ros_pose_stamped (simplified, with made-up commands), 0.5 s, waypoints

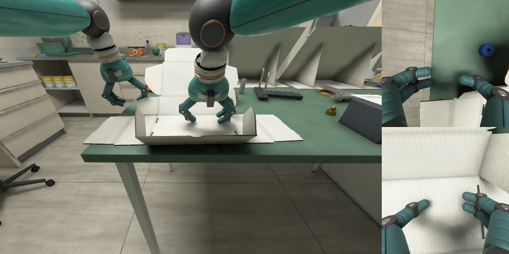R 549 -44 15, 42 -5 -91, 1 -100 6, 60, tips 0 -38 137, 12 38 139, -12 39 139. L 654 209 21, 22 -10 -97, 3 -99 11, 45, tips 0 32 129, 12 -31 130, -12 -30 130. Base. Head 0 32. Camera 196 0 203, 85 0 -52, 0 -100 0
right_pose: {position: {x: 0.5494, y: -0.0442, z: 0.0151}, orientation: {x: 0.976, y: 0.013, z: 0.216, w: 0.029}}
right_gripper: {position: 0.0598}
right_thumb: {thumb_x: 0.0000, thumb_y: -0.0382, thumb_z: 0.1370}
right_index: {index_x: 0.0115, index_y: 0.0385, index_z: 0.1388}
right_middle: {middle_x: -0.0115, middle_y: 0.0389, middle_z: 0.1386}
left_pose: {position: {x: 0.6545, y: 0.2092, z: 0.0213}, orientation: {x: 0.992, y: 0.019, z: 0.108, w: 0.053}}
left_gripper: {position: 0.0449}
left_thumb: {thumb_x: 0.0000, thumb_y: 0.0315, thumb_z: 0.1292}
left_index: {index_x: 0.0115, index_y: -0.0305, index_z: 0.1304}
left_middle: {middle_x: -0.0115, middle_y: -0.0305, middle_z: 0.1303}
base: {forward: 0.0000, left: 0.0000, turn_left: 0.000}
head: {pan: 0.001, tilt: 0.550}

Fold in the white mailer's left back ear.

right_pose: {position: {x: 0.5486, y: -0.0455, z: -0.0031}, orientation: {x: 0.977, y: 0.012, z: 0.211, w: 0.033}}
right_gripper: {position: 0.0603}
right_thumb: {thumb_x: 0.0000, thumb_y: -0.0432, thumb_z: 0.1399}
right_index: {index_x: 0.0115, index_y: 0.0384, index_z: 0.1389}
right_middle: {middle_x: -0.0115, middle_y: 0.0303, middle_z: 0.1395}
left_pose: {position: {x: 0.6227, y: 0.2083, z: 0.0196}, orientation: {x: 0.993, y: 0.013, z: 0.108, w: 0.050}}
left_gripper: {position: 0.0456}
left_thumb: {thumb_x: 0.0000, thumb_y: 0.0322, thumb_z: 0.1294}
left_index: {index_x: 0.0115, index_y: -0.0306, index_z: 0.1303}
left_middle: {middle_x: -0.0115, middle_y: -0.0307, middle_z: 0.1301}
